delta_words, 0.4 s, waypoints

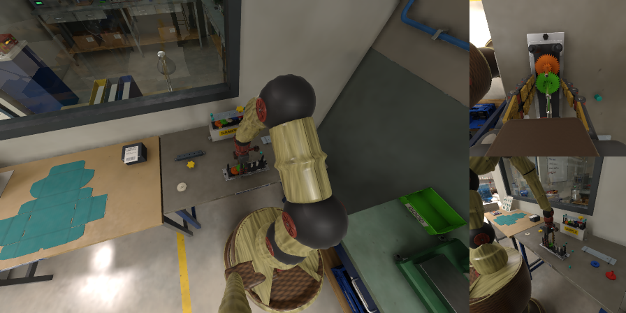R 40 838 461, 0 100 -1, -28 1 96, 61. Base. Camera 891, 0 84 54, 100 0 0

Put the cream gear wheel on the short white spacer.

R left 2 up 45 near 1 tipaway 0 open 4 B500500500
